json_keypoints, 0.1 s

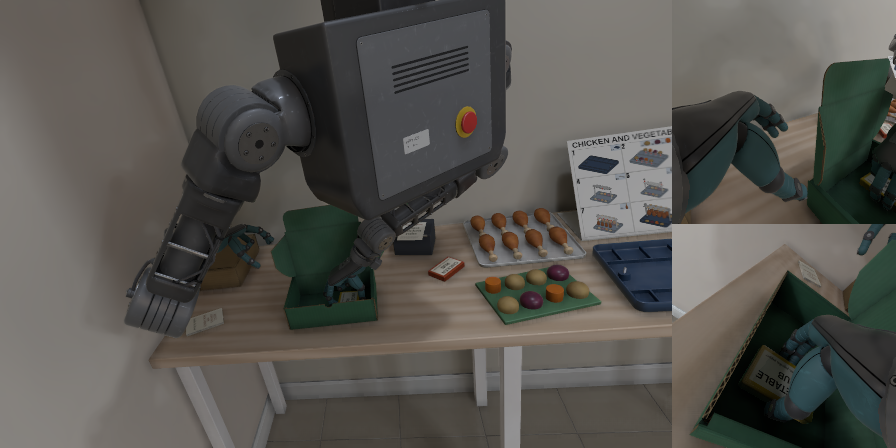R 274 17 18, 0 0 -100, 66 75 1, 55, tips 15 9 124, 24 80 125, 6 79 126, -10 43 55. L 460 145 173, -33 -56 -76, -55 77 -33, 74, tips 15 -2 125, 24 -92 126, 6 -91 126, -10 -40 66. Base. Camera -523 441 680, 79 -44 -42, -55 -82 -18
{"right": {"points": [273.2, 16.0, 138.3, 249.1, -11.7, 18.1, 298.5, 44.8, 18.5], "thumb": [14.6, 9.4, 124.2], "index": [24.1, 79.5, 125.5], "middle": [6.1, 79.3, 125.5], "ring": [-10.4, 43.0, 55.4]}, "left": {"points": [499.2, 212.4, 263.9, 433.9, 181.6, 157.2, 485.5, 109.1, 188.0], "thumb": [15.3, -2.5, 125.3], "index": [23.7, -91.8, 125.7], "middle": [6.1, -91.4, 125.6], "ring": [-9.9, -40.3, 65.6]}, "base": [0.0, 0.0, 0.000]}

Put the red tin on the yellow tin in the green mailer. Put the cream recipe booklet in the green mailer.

{"right": {"points": [273.1, 15.3, 141.8, 246.7, -15.1, 21.7, 300.0, 45.8, 21.8], "thumb": [14.6, 5.9, 124.2], "index": [24.0, 83.5, 125.5], "middle": [6.1, 83.3, 125.5], "ring": [-10.6, 42.2, 56.2]}, "left": {"points": [467.4, 229.4, 263.0, 410.3, 216.7, 146.0, 461.9, 131.2, 176.6], "thumb": [15.5, 3.1, 124.9], "index": [23.6, -96.5, 125.4], "middle": [6.0, -96.5, 125.3], "ring": [-9.8, -40.7, 65.9]}, "base": [0.1, 0.0, 0.000]}
